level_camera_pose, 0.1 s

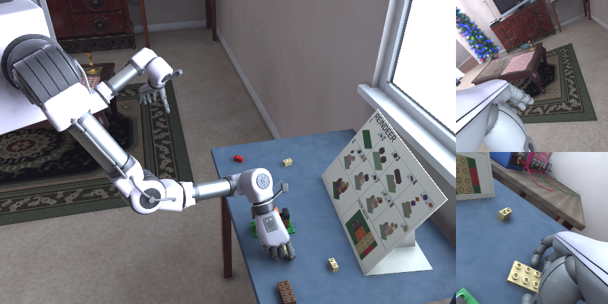R 136 926 776, 11 99 4, 33 0 -94, 26, tips 16 18 108, 23 75 110, 5 44 74, -11 40 66, -27 38 59. L -286 799 1421, 10 99 8, 65 0 -76, 96, tips 15 12 123, 26 -105 124, 5 -106 125, -16 -106 122, -40 -102 103. Base. Camera 1664, -1 59 81, 100 2 0
R534731444511599504533500406026t500500500i500500500m500500500r500500500l500500500 L428700605510599508565500424096t500500500i500500500m500500500r500500500l500500500 B500500500

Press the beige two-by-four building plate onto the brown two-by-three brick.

R534732444512599504533500406026m500500499r500501499 L429700605
